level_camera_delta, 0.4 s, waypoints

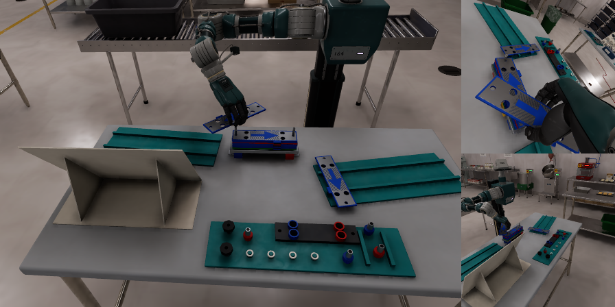R -4 594 869, 8 99 8, 60 2 -80, 51, tips 15 13 124, 21 79 125, 4 79 125, -12 79 122, -28 75 109. Base. Camera 751, -2 66 75, 100 4 0

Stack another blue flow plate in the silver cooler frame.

R544499494500536499485t501523496i500487498m499492499r499497500l500500500 B500500500
